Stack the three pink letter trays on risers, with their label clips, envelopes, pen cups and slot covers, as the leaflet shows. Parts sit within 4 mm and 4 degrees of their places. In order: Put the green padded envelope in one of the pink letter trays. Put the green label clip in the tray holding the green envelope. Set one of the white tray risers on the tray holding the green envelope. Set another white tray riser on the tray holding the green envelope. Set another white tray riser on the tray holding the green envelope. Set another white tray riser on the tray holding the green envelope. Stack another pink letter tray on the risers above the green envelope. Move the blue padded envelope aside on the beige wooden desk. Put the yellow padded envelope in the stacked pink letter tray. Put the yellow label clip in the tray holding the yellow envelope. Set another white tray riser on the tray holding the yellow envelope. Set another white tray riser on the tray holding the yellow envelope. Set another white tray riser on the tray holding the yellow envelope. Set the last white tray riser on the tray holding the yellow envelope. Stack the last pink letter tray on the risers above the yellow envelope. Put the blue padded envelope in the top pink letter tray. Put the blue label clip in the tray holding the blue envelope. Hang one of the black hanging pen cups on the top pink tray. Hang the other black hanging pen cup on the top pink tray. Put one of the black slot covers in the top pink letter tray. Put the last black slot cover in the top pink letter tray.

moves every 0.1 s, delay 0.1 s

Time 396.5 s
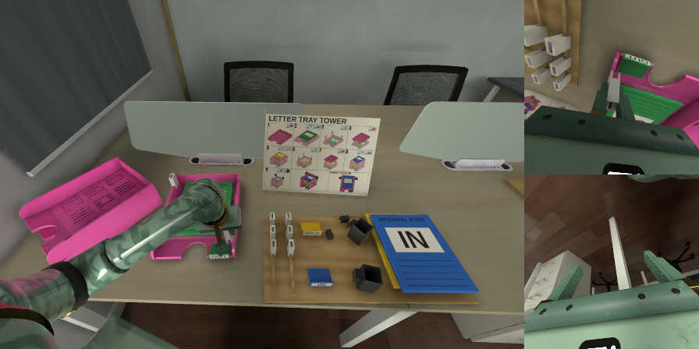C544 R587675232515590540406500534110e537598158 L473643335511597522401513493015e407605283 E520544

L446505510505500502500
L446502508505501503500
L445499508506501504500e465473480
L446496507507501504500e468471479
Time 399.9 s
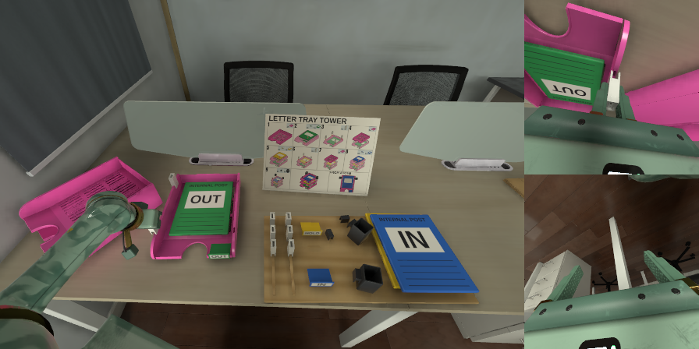C544 R587674232515590540406500534110e537598158 L415648342497590543400499495015e392602251 E520544

L500513499
L500511500
L500507500
hold
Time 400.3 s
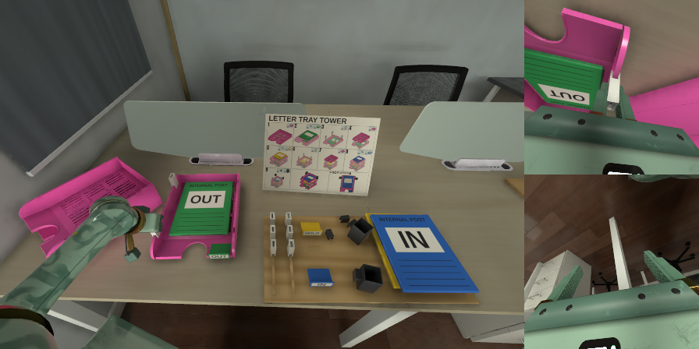C544 R587674232515591540406500534110e537598158 L415653342498591542400500495015e393603251 E520544

hold
hold
hold
L500502500500500500521
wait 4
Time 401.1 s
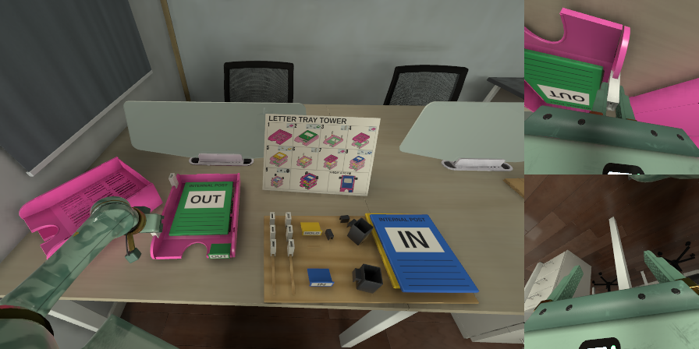C544 R587675232515590540406500534110e537598158 L415653342498591542400500496015e393603251 E520544

hold
hold
hold
L500490499
L500475499
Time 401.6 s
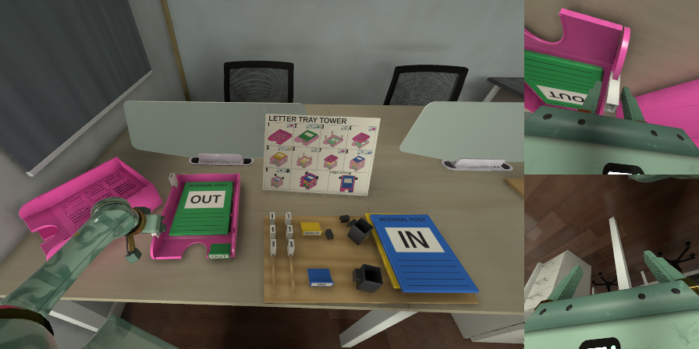C544 R587674232515590540406500534110e537598158 L415654342498591542400500495036e393604251 E520544

L503464499
L509460499
L521467497
L538482495499501500500
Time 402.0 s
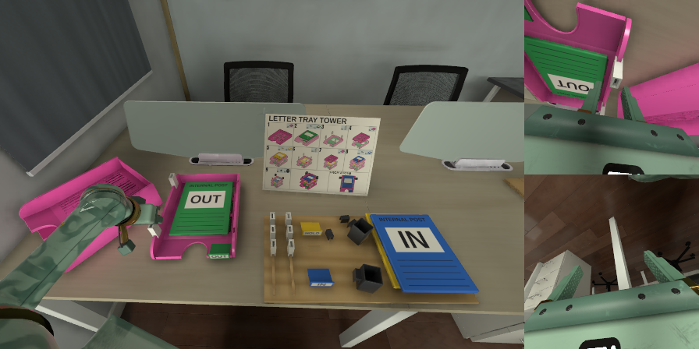C544 R587674232515590540406500534110e537598158 L416642342498591542400500495036e390600253 E520544

L550494494e519514518
L554499494e527519517
L555501493500501499500e531521516
L554502493
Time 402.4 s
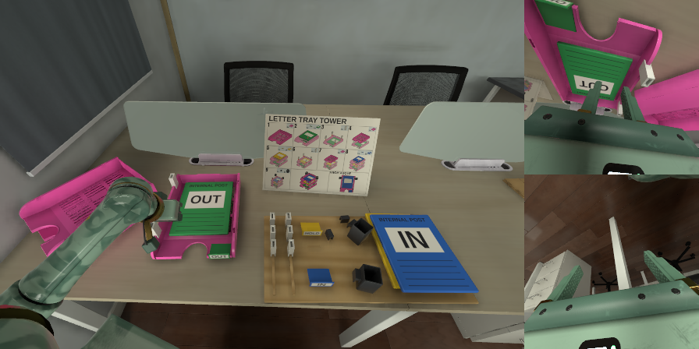C544 R587675232515590540406500534110e537598158 L436635340498591542400500496036e396605261 E520544

L553503494
L554503494
L554504493500501500500
L554505494
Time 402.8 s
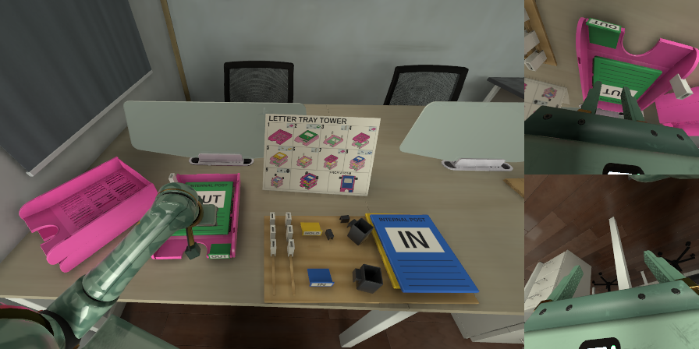C544 R587675232515591540406500534110e537598158 L461636338499591542400500498036e414614267 E520544

L553507494500501499500
L553509494500501499500
L553510494e536502508
L553510494e534500509
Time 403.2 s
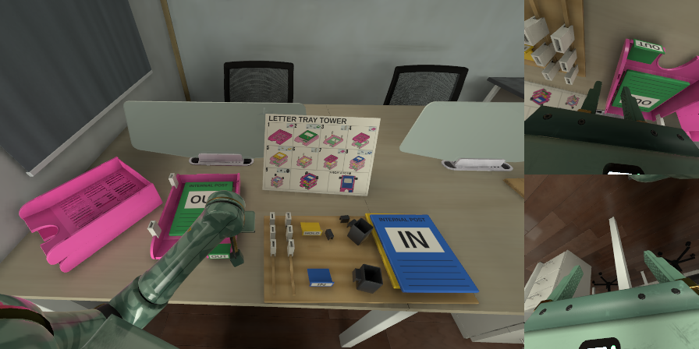C544 R587675232515591540406500534110e537598158 L485639335500591542400500499036e433619270 E520544

L547510494500501499500
L540510495
L527508497500501500500
L512504499
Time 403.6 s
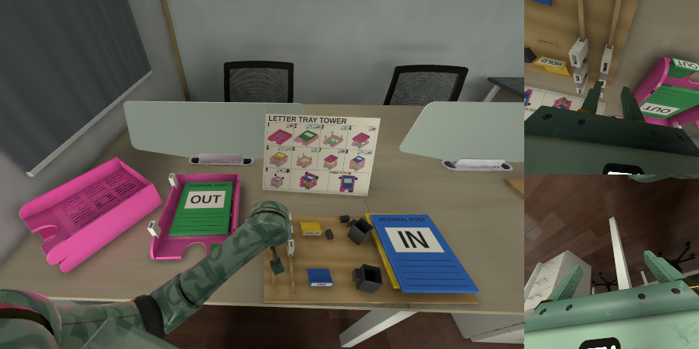C544 R587675232515591540406500534110e537598158 L506643333500591542400500500036e447618273 E520544

hold
hold
hold
hold
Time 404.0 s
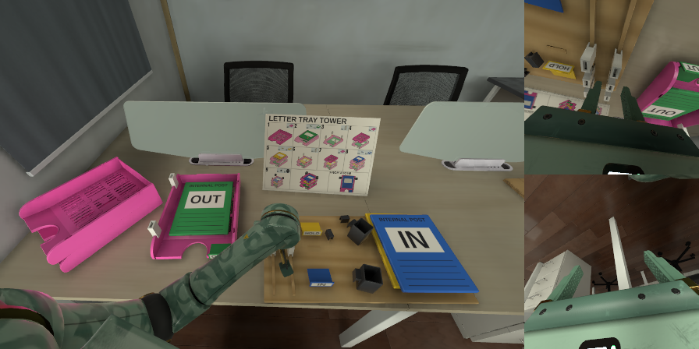C544 R587675232515590540406500534110e537598158 L509644333500591542400500501036e450618274 E520544

hold
hold
L499500500
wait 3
L499510499
L498521498
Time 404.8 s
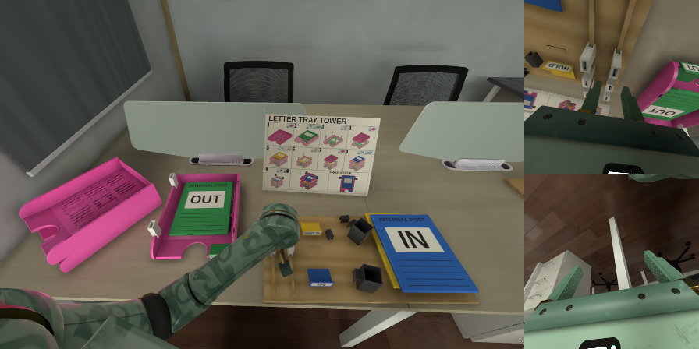C544 R587675232515591540406500534110e537598158 L509644333500591542400500501036e449618274 E520544

L498527499e486499505
L499529499500500499500e487498506
L500525500e491499504
L500519500e495499503
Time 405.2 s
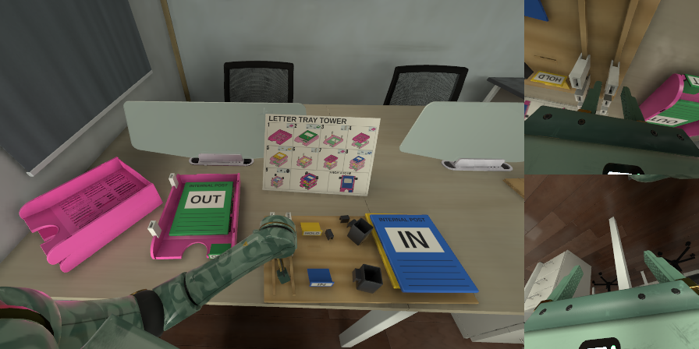C544 R587675232515590540406500534110e537598158 L508653332500591542400500500036e444618275 E520544

L500509500
hold
hold
hold
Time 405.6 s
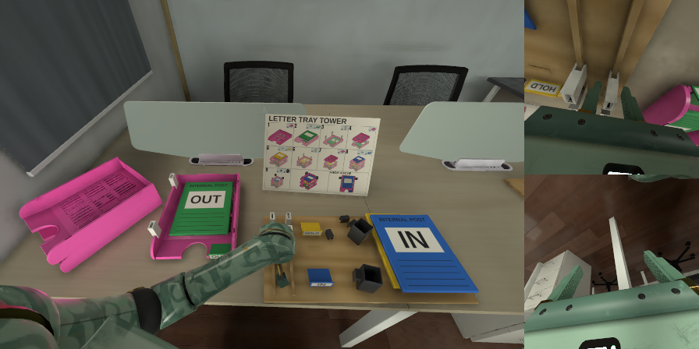C544 R587675232515590540406500534110e537598158 L508660332501591542400501500036e443617276 E520544

hold
L500500500500500500464
hold
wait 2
L499492500
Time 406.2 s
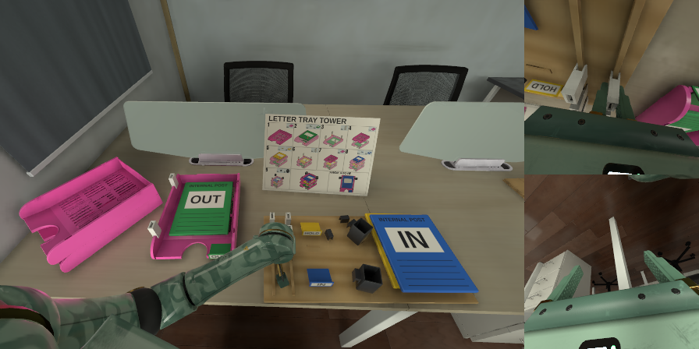C544 R587675232515591540406500534110e537598158 L508660332501591542400501500015e443617276 E520544

L499479500
L499468501
L499463503
L494466513500499501500
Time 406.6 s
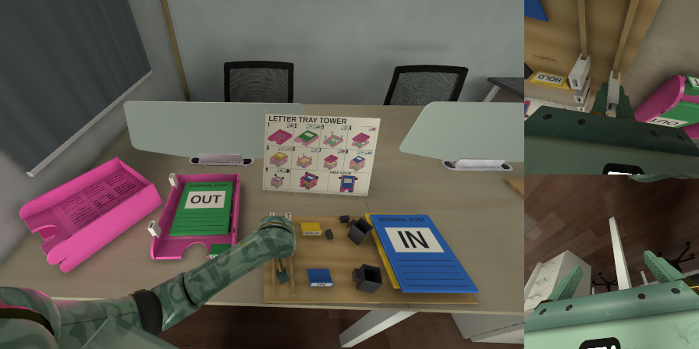C544 R587675232515591540406500534110e537598158 L508654332501591542400501501015e445618275 E520544

L486475528e503495516
L480485539e492491526
L477493544500499500500e487489528
L477497544
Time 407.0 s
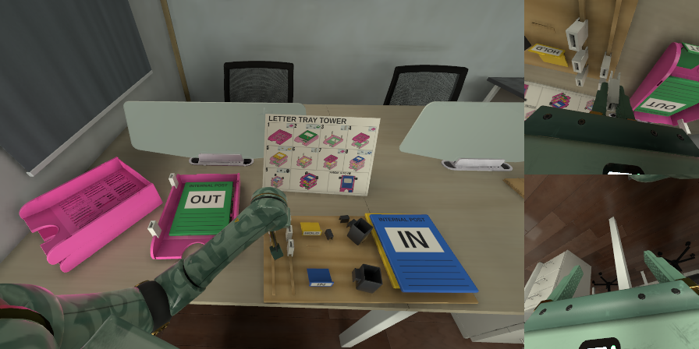C544 R587675232515590540406500534110e537598158 L502641343500591542400500500015e446616281 E520544

L478498544501499500500
L477499544501499500500
L476499545
L476499546501499500500
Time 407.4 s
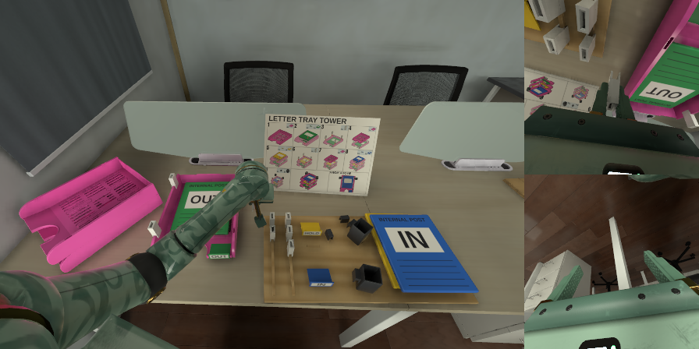C544 R587675232515590540406500534110e537598158 L493641362499591542400500498015e441610292 E520544

L477500545
L476501545501499500500
L476503544
L478504540500499500500
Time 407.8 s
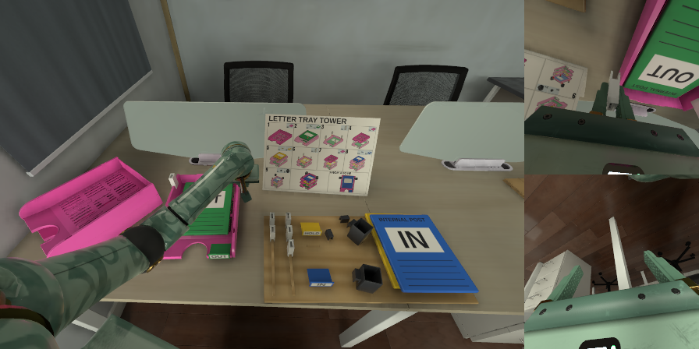C544 R587675232515590540406500534110e537598158 L482641382499591542400500497015e438602303 E520544

L482503534
L489502522
L495501509
L499501501501500501500
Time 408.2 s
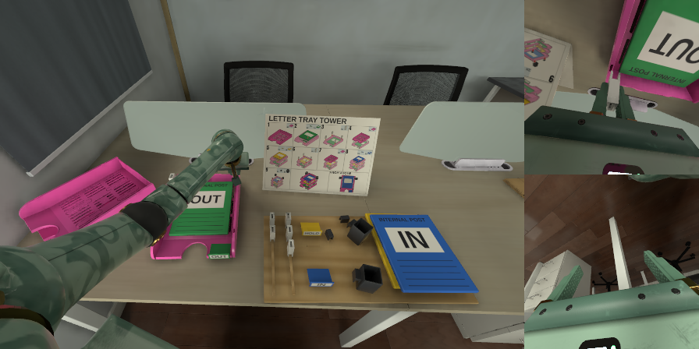C544 R587675232515591540406500534110e537598158 L475643397499591541400500496015e440594310 E520544

L500500499
hold
hold
L504504499500501499500
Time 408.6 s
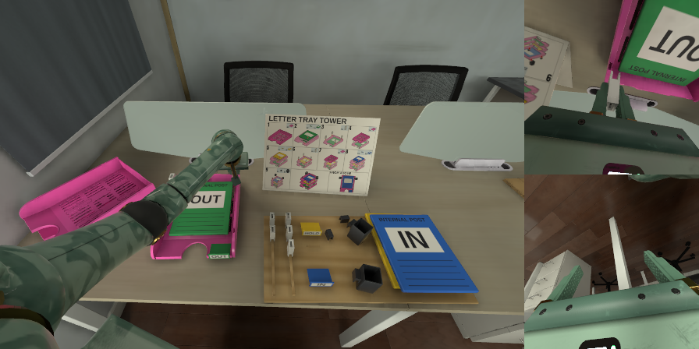C544 R587675232515591540406500534110e537598158 L475643397498591542400499496015e440594310 E520544

L508509498501501499500
L506511498501501499500
L503511499
hold
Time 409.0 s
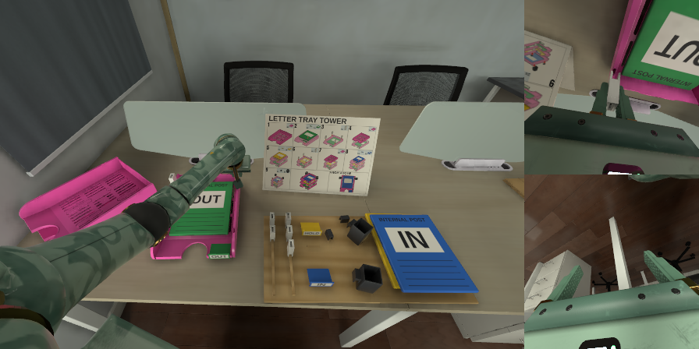C544 R587675232515591540406500534110e537598158 L477646396499590543400501497015e441595310 E520544

hold
hold
L500500499
hold
L500500500
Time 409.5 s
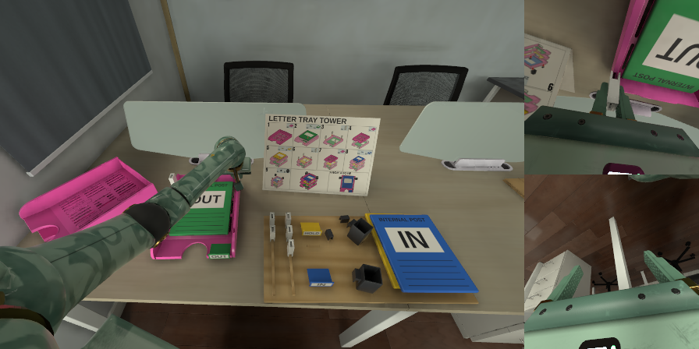C544 R587675232515591540406500534110e537598158 L477648396500590543400501498015e441595310 E520544

hold
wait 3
L500500501
L500501501
L500505501
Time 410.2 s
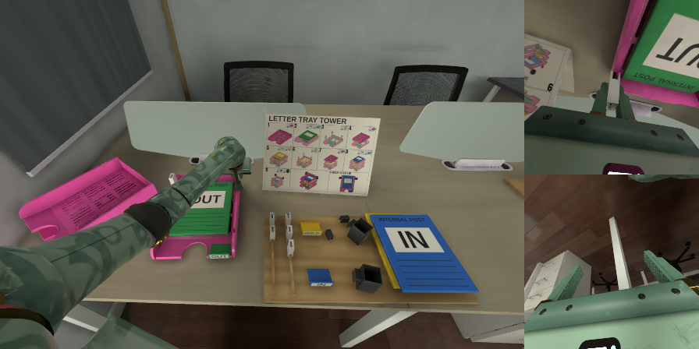C544 R587675232515591540406500534110e537598158 L477648397500590543400501498015e441595310 E520544

L500509500
L500511500
L499511500
L499506500
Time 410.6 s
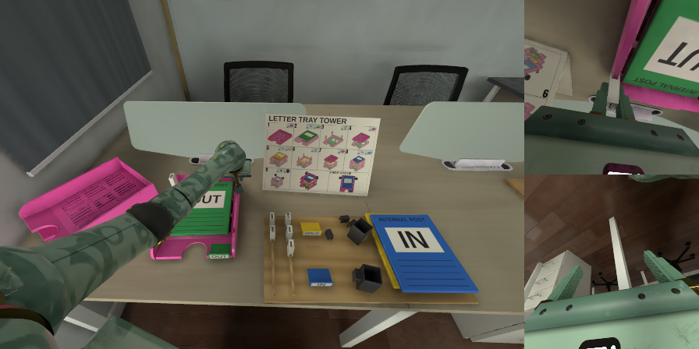C544 R587675232515591540406500534110e537598158 L477653397500590543400501498015e442595310 E520544

hold
hold
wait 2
L500502499500500500521
hold
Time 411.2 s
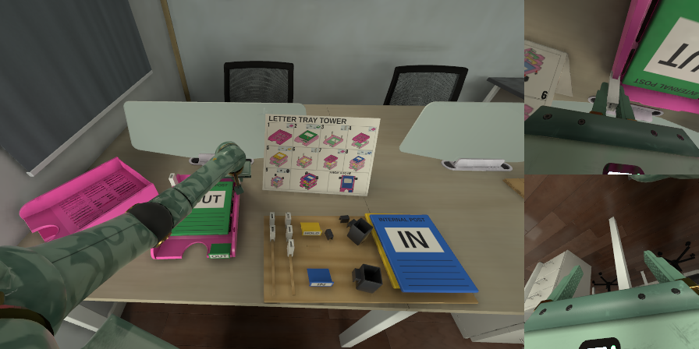C544 R587675232515590540406500534110e537598158 L477653397500590543400501498015e442595310 E520544

hold
hold
L500491500e495498502
L500476500
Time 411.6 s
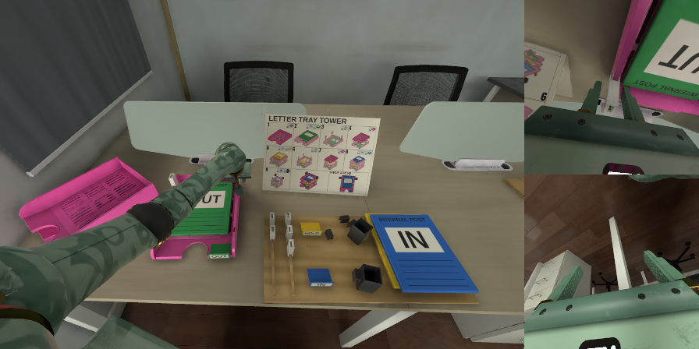C544 R587675232515591540406500534110e537598158 L477653397500590543400501498036e442595310 E520544

L502464498
L504459494
L511468483
L522483468
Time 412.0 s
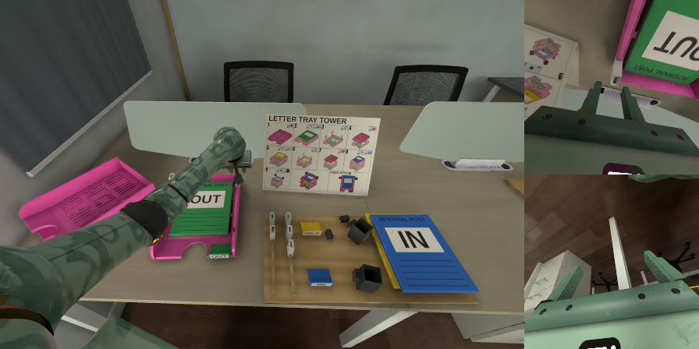C544 R587675232515591540406500534110e537598158 L479638395500590543400501498036e439594310 E520544

L529496458499501500500
L531502455
L532504455
L532504455e513516479
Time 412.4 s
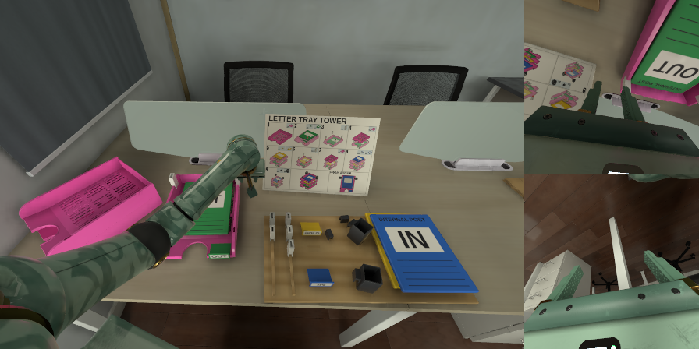C544 R587675232515591540406500534110e537598158 L489635380500590543400501499036e442602303 E520544

L532505455
L531507455499501500500
L531508455
L530509456
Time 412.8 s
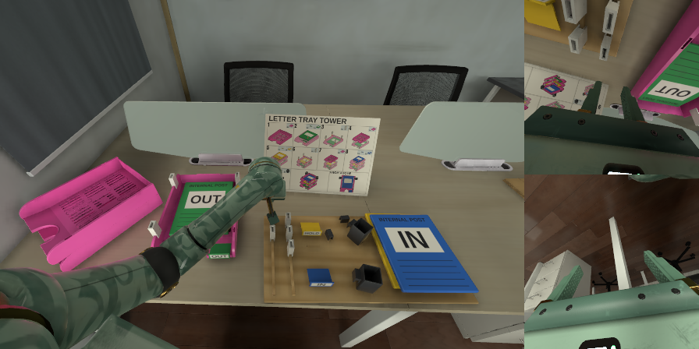C544 R587675232515591540406500534110e537598158 L504638358500590543400501499036e448609293 E520544

L530511456e516510477
L530512457500501500500
L526511462
L522511467
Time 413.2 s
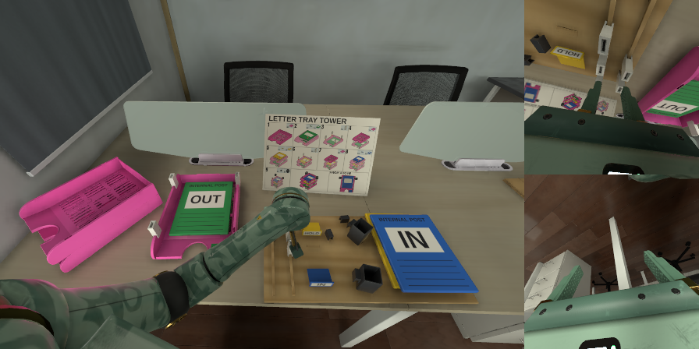C544 R587675232515591540406500534110e537598158 L517642340500590543400500500036e455614282 E520544

L515508478499500500500
L507503490
hold
hold
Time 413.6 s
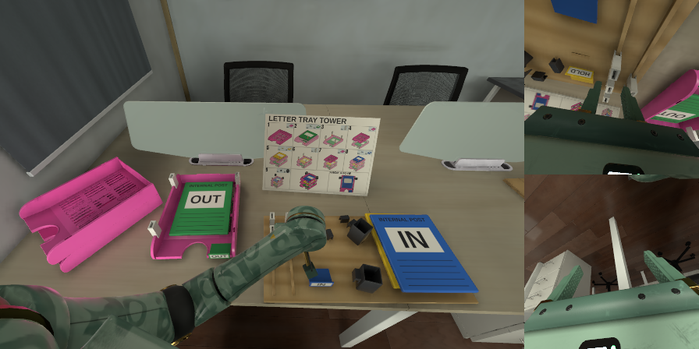C544 R587675232515591540406500534110e537598158 L522645332500590543400500500036e459615277 E520544

L500500500
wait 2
L499511500
L499521500e491500506
L499526500500501501500e490500507
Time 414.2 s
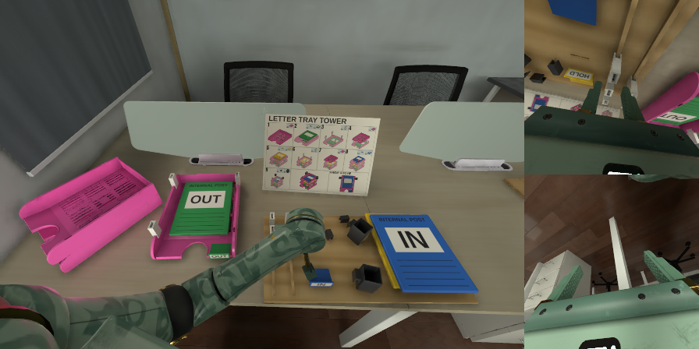C544 R587675232515590540406500534110e537598158 L522647332500591542400500500036e459616277 E520544

L499526500e492499505
L499522500e494499503
L500516500e496500502
L500509500
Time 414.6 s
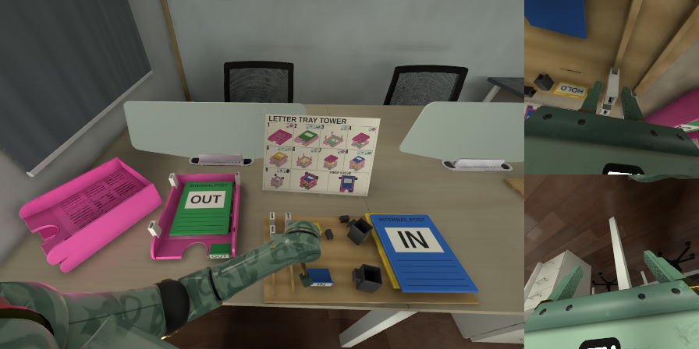C544 R587675232515591540406500534110e537598158 L522658332500590543400499501036e455615279 E520544

hold
hold
hold
hold
L500500500500500500464
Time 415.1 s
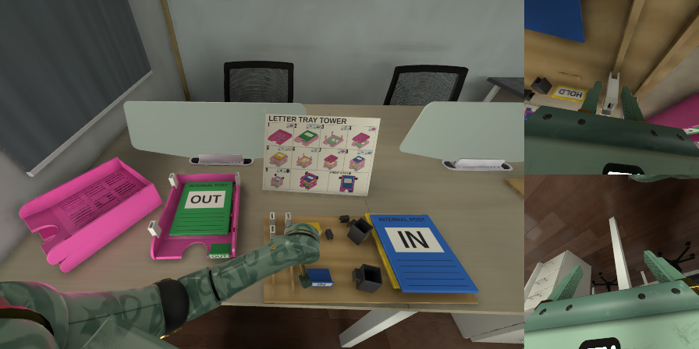C544 R587675232515591540406500534110e537598158 L522660332500590543400500501036e455615279 E520544

hold
hold
hold
L500491500
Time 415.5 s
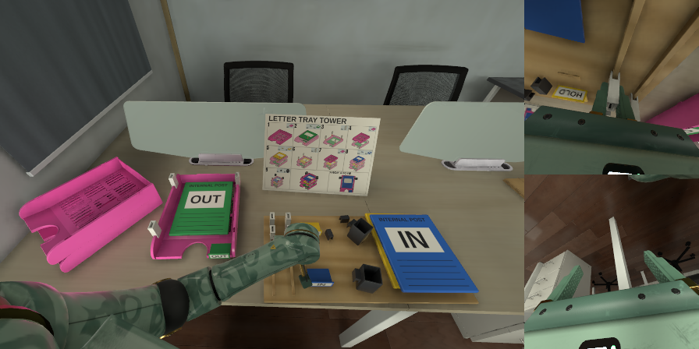C544 R587675232515591540406500534110e537598158 L522660332500590543400500501015e455615279 E520544

L500477499
L497466500
L493460502e507500496
L481465505e498501497
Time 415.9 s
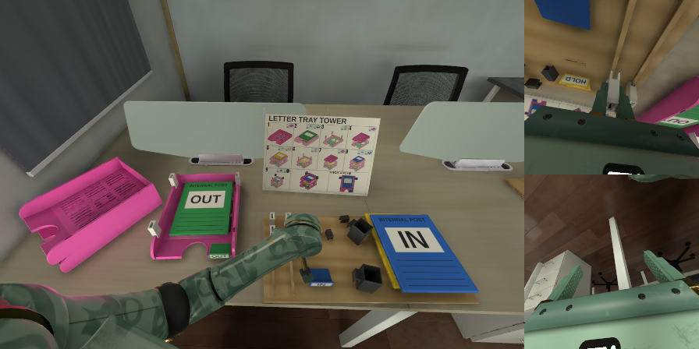C544 R587675232515590540406500534110e537598158 L521649332501591542400500501015e456616278 E520544

L465476510500499500500e484504497
L453489513e471505498
L448497514500498501500e463503499
L448500515e460500501
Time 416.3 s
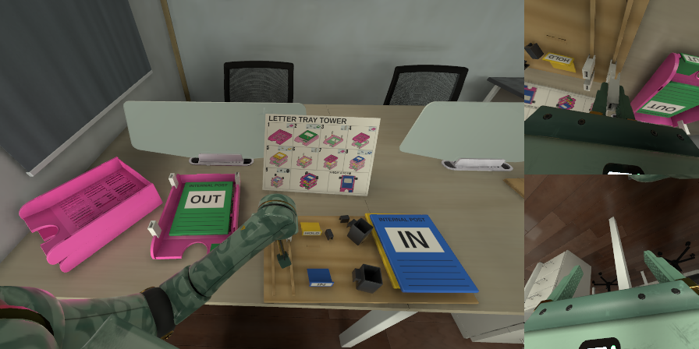C544 R587675232515590540406500534110e537598158 L505640336500591542400500500015e450617276 E520544

L448502515e458498501
L452503513500499500500e460497500
L461503511e466495500
L474502507
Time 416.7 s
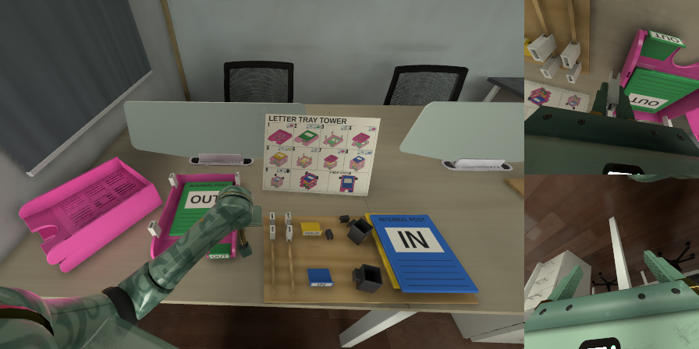C544 R587675232515590540406500534110e537598158 L483642342499591542400500498015e432616276 E520544

L489500503
hold
hold
hold
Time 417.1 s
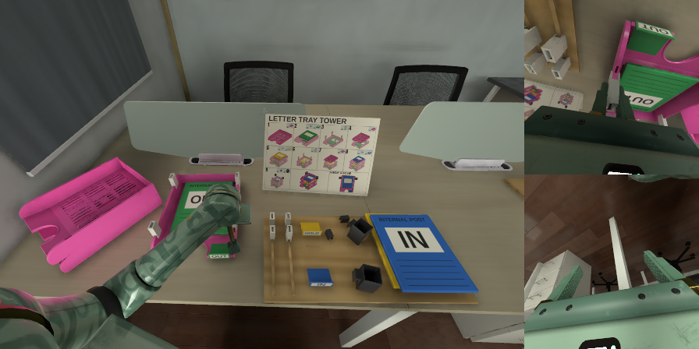C544 R587675232515591540406500534110e537598158 L479642344499591542400500498015e426615276 E520544

hold
L498505501
L497510502500499500500
L497512502
L498511501
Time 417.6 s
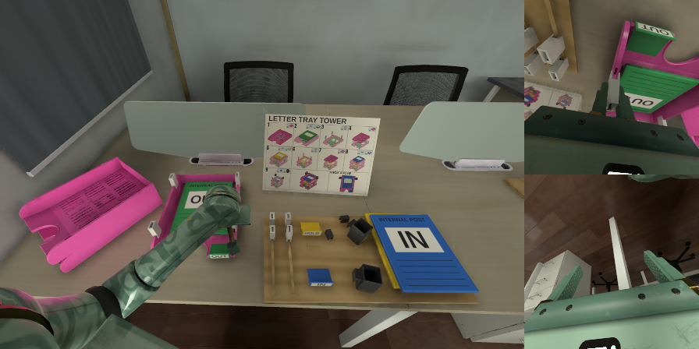C544 R587675232515590540406500534110e537598158 L478644344499591542400500497015e425615276 E520544

L499506500501500500500
hold
hold
hold
